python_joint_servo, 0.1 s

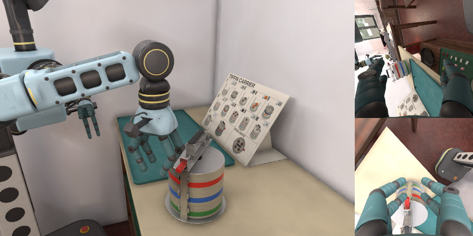R joints 82 132 -70 111 -80 102 43, 176 -585 232, 0 0 -100, -46 89 0, 29, tips 19 -23 131, 19 22 131, -19 22 131, -19 -22 131. L joints -25 7 -10 141 69 -100 -78, 217 5 107, -20 -88 -42, 27 36 -89, 112, tips 19 66 131, 19 -66 131, -19 -66 131, -19 66 131. Torso joints 637. Base. Camera -61 -971 523, 56 74 -38, 79 -61 -1
right.servo_j([1.435, 2.312, -1.217, 1.931, -1.398, 1.777, 0.751])
right.gripper.move(0.029)
right.move_thumb(0.019, -0.023, 0.131)
right.move_index(0.019, 0.022, 0.131)
right.move_middle(-0.019, 0.022, 0.131)
right.move_ring(-0.019, -0.022, 0.131)
left.servo_j([-0.438, 0.114, -0.172, 2.460, 1.206, -1.753, -1.358])
left.gripper.move(0.112)
left.move_thumb(0.019, 0.066, 0.131)
left.move_index(0.019, -0.066, 0.131)
left.move_middle(-0.019, -0.066, 0.131)
left.move_ring(-0.019, 0.066, 0.131)
torso.move(0.637)
base.move(0.000, 0.000, 0.000)

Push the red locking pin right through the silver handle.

right.servo_j([1.392, 2.345, -1.123, 1.947, -1.334, 1.824, 0.758])
right.gripper.move(0.031)
right.move_thumb(0.019, -0.024, 0.131)
right.move_index(0.019, 0.024, 0.131)
right.move_middle(-0.019, 0.024, 0.131)
right.move_ring(-0.019, -0.024, 0.131)
left.servo_j([-0.439, 0.114, -0.172, 2.458, 1.205, -1.751, -1.360])
torso.move(0.638)
